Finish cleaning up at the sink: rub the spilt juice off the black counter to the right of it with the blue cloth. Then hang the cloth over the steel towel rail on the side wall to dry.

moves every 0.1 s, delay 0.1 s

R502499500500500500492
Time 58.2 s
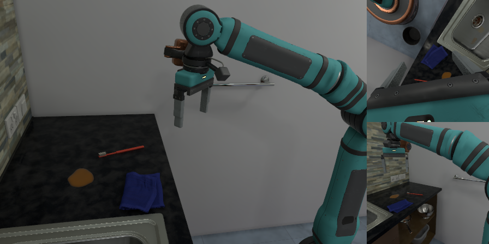C526 R510584431500600500443500418110

R500506501
R497518502500500500479
R492535503
R489551504500501500484
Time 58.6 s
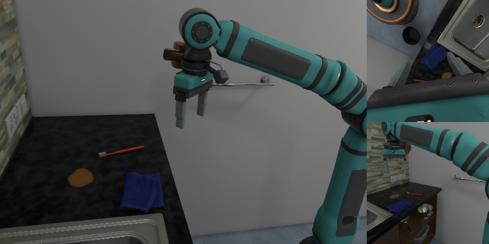C526 R509589431500600500443500418087

R486561504
R485567505500501501485
R484568505500501501500
R484569506500501501483
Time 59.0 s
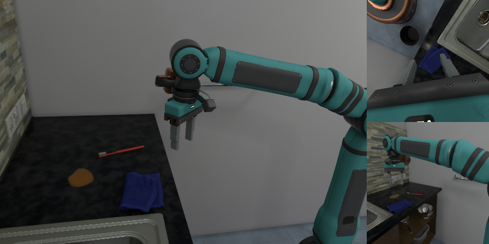C526 R504610432500600500442500418056

R484569506
R484569506500501500500
R483568506
R482567506
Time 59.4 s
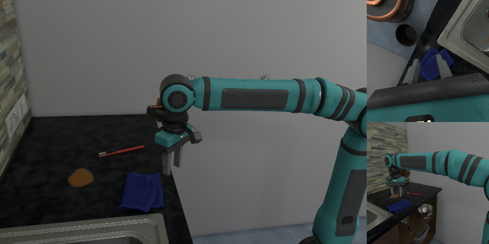C526 R498632434500600500441500419039

R483560505
R486549504
R491532503
hold
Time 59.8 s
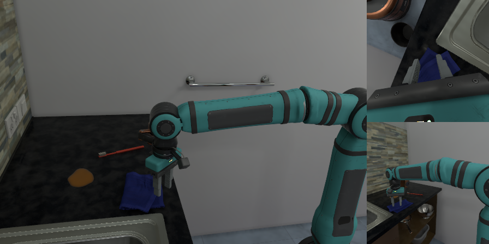C526 R492651436501600500441500419039

hold
hold
hold
hold
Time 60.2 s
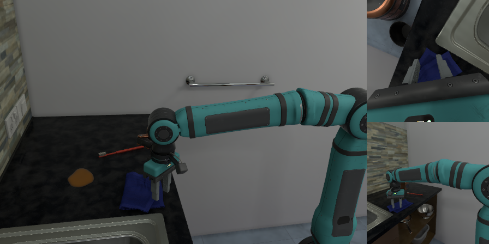C526 R492652436500600500441500419039

hold
R503498501
hold
hold
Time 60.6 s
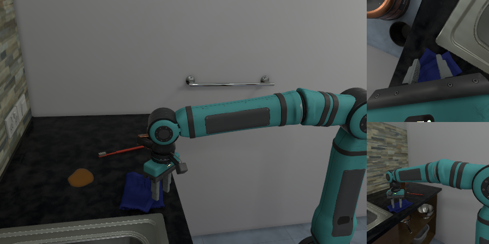C526 R492652436500600500441500419039

R501498500
hold
hold
R502500500
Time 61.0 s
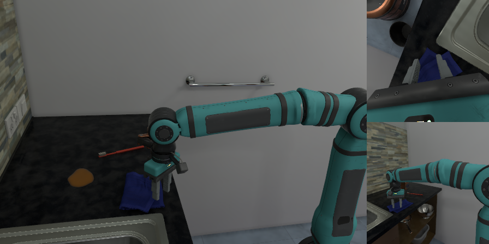C526 R492652436500600500441500419039

R501507500
R501516501
R500521501
R500521501
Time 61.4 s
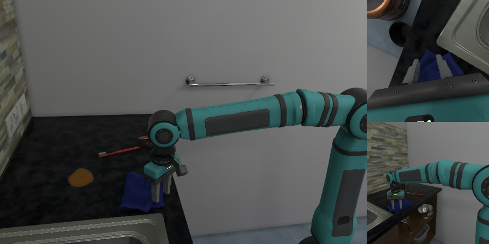C526 R492656436500600500441500419039

R500518501
R501515500500501501494
R501510500
R502506500500500500494
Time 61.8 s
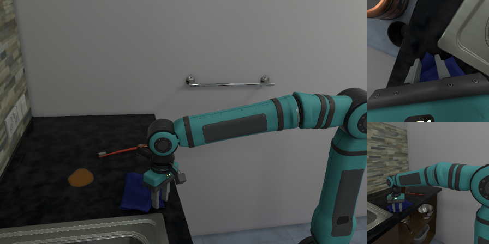C526 R492661436500600500441500420033

R502502500500500500500
R502502500500500500490
R502502499500500500490
R503502499500500500492
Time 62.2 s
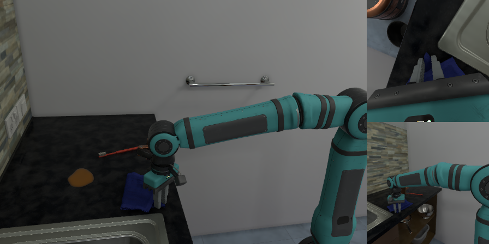C526 R492662436499600500441500419010

hold
R503502499500500500495
R503502499500500499495
R503502499
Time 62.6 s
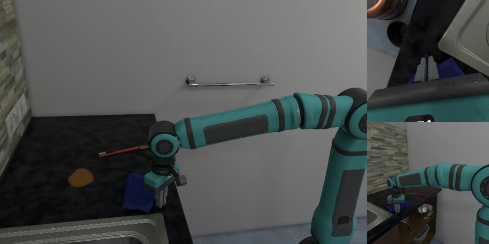C526 R492662436499600500441500419005

R503502499
R503502499
R503502499500500500490
hold
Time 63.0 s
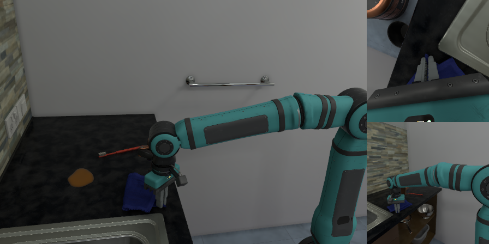C526 R493662435500600500441500419004

hold
hold
R501492501
R499481502
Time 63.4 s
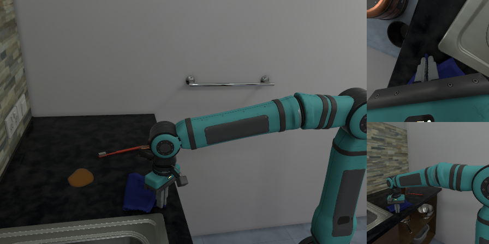C526 R493661435500600500441500419004

R496468504
R492461507499499500500
R483464511500496500500
R474473516500492500500
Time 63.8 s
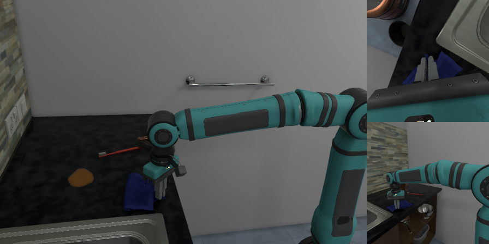C526 R489650438500600500442500418004

R466485520500489500500
R463494522500487500500
R465504521500488500500
R470513518500490500500
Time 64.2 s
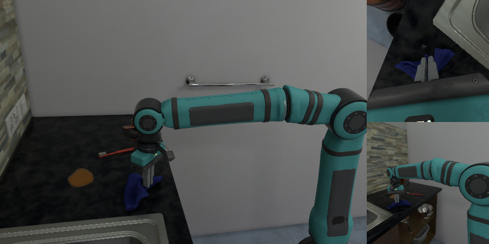C526 R479648444500600500453500412004

R478521513
R486526509500497501500
R492527506
R496525504
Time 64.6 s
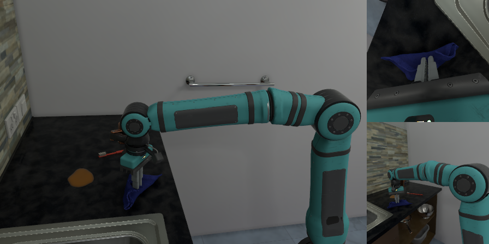C526 R472657447500600500457500410004

R498517502
hold
hold
hold
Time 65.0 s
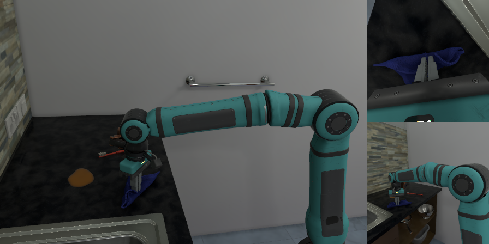C526 R472659448500600500457500410004

hold
R489504503500503500500
R476504506500507500500
R460504510500511500500
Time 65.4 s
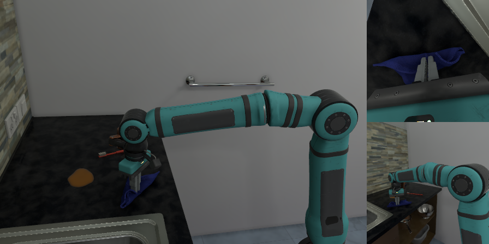C526 R469659448499600500455500411004

R450503513500514499500
R444503514500515500500
R441503514500516500500
R441503510500517500500
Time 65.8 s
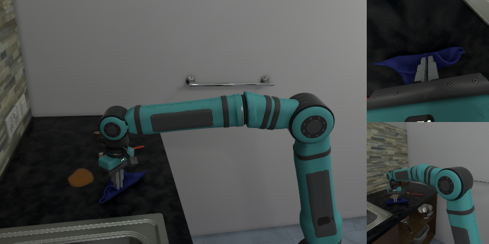C526 R452659452500600500442500419004

R440503506500517500500
R440503499500517500500
R440503494500517501500
R440503490500517501500
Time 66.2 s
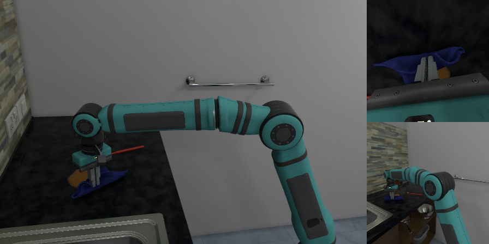C526 R433659452500600500428500431004

R441503490500517501500
R446503498500517500500
R457503507500517500500
R485503516499517500500
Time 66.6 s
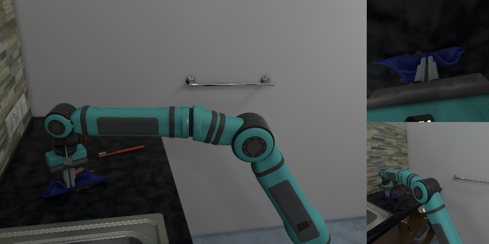C526 R415659451500600501416501446004

R514502520499518501500
R540502519500518501500
R555502517500518500500
R559502514500517499500
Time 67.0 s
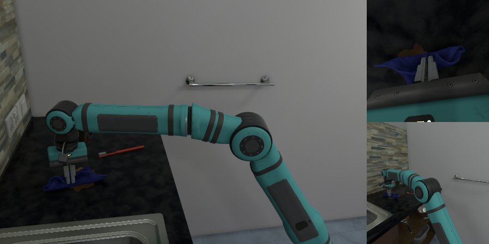C526 R422659457499600500407499463004

R555503514500517499500
R534503520500517499500
R508503524500518499500
R478503517500518498500
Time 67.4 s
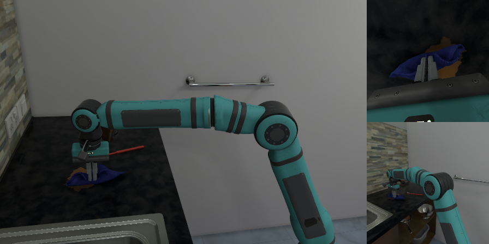C526 R434659462499600500402499480004

R457503506500518499500
R446503495500517499500
R443503492500516500500
R449503501500514501500
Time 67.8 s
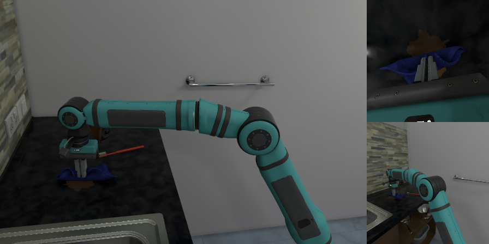C526 R419659463501600500400501499004

R462502512500511501500
R493502519
R523502520
R548502517
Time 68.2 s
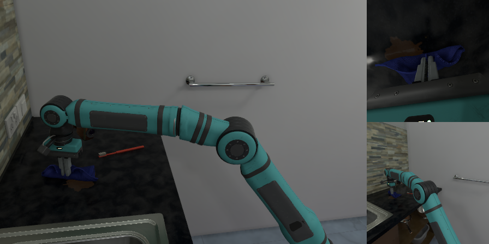C526 R414659468499600500400499508004

R559503516500501500500
R556503518
R545503520
R515503520
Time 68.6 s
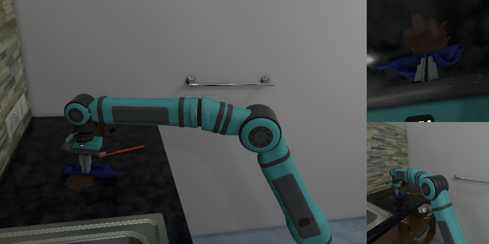C526 R429659473499600500400499508004

R483503516
R457503507500501499500
R446503498
R449502492
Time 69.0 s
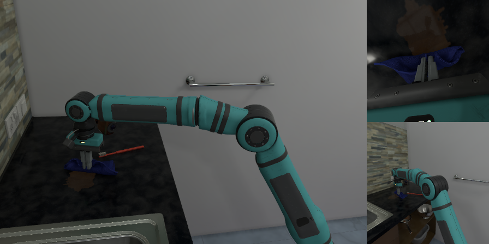C526 R420659476500600500400500509004

R458503491
R473502494
hold
hold
